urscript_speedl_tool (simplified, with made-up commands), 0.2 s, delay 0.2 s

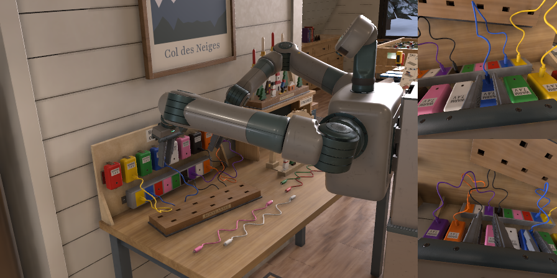R -8 586 1617, -37 87 34, -68 0 -74, 26. L -207 619 1555, -20 96 17, -66 0 -76, 26. Base. Camera 784, -2 32 95, 100 5 0

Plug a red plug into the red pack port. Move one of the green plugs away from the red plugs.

right: speedl(in_tool([-0.005, -0.071, -0.020, 0.10, 0.08, 0.21]), a=5)
right: rq_move(202)
left: speedl(in_tool([0.046, -0.042, -0.071, -0.11, -0.01, -0.43]), a=5)
left: rq_move(204)
set_base([0.000, 0.000, 0.00])
